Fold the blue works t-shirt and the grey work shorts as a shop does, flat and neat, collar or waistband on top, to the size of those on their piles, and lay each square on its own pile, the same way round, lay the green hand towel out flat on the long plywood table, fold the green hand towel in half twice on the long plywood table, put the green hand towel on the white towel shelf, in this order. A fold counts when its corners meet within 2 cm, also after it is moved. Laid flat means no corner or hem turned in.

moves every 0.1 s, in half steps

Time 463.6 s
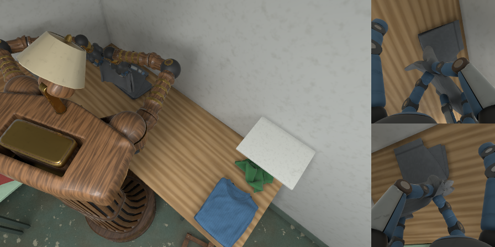C561 R415846548518592536481539410003t500488674i615500677m500511672r384500677e492756473 L369846570517592536519461590001t500509675i615500677m498489673r384500677e266756495

R530498535504508500500 L536496548505510498500
R530498535504508500500 L536496548505510498500
R530498535505508498500 L537498549505508498500
R530498535505508498500 L537498549505508498500
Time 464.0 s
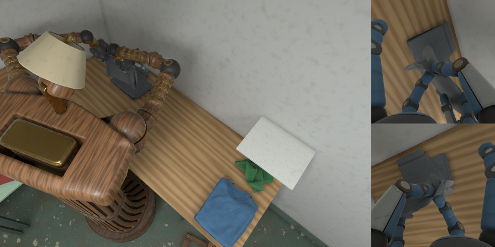C561 R421846557520590537476542412003t500488674i615500677m500511672r384500677e491757473 L376846582521591537524459588001t500509675i615500677m498489673r384500677e274758501

R532498536503508497500 L537498551505508498500
R531498538503508497500 L537500549505508498500
R530500537505508498500 L537500549505506498500
R530500535505508498500 L537498549505506498500
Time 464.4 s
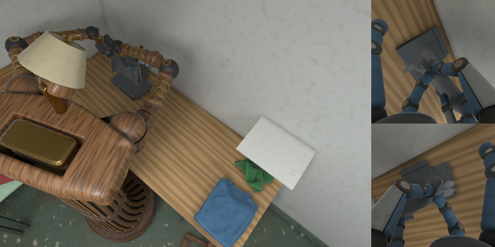C561 R428847566524589538471544415003t500488674i615500677m500511672r384500677e490758474 L384847594524589538529456585001t500509675i615500677m498489673r384500677e283761506

R532500536505506498500 L538498547505506498500
R534500537505506498500 L538500547506506496500
R534502537506506496500 L540502548506506496500
R533502539506506496500 L538502547505506498500
